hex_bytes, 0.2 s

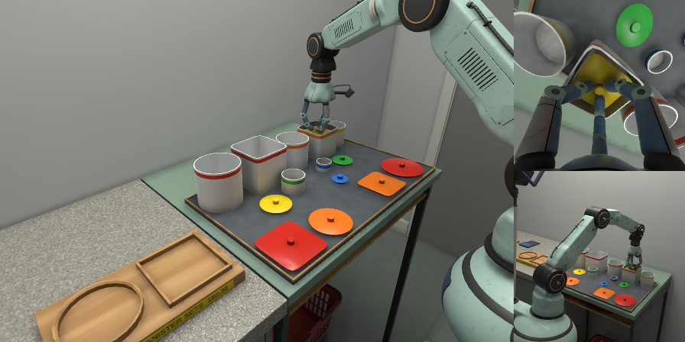R 188 382 999, -1 100 1, -65 0 -76, 20, tips 0 -18 146, 16 9 146, -16 10 146. Base. Camera 1393, -1 48 88, 100 3 0

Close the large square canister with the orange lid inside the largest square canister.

800800800800800800D8580080080081080D802800800800800800800
